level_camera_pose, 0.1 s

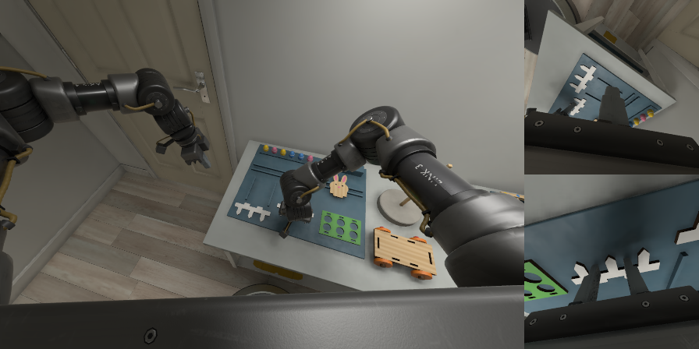R 128 724 329, 11 94 32, -95 0 31, 38. L -192 528 429, 21 98 3, -11 0 99, 0. Base. Camera 751, 0 81 59, 100 0 0
R532681332511594532405500531038 L452632357521598503489500599000 B500500500

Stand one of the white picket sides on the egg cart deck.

R532682332511594532405500531038
